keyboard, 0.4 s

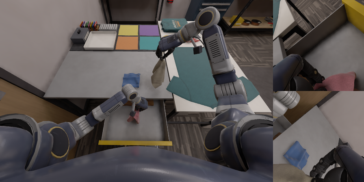R 148 373 439, 0 97 26, -100 0 0, 0, tips 14 38 125, 25 49 125, 9 52 126, -10 43 56, -22 42 51. L 17 657 223, -27 96 0, -96 -27 -1, 0, tips 17 -34 125, 26 -47 125, 5 -47 125, -11 -42 56, -22 -42 51. Base. Head 0 60. Camera 1436, 0 87 50, 100 0 0

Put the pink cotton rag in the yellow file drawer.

R> d1 L> d88 f61 j3
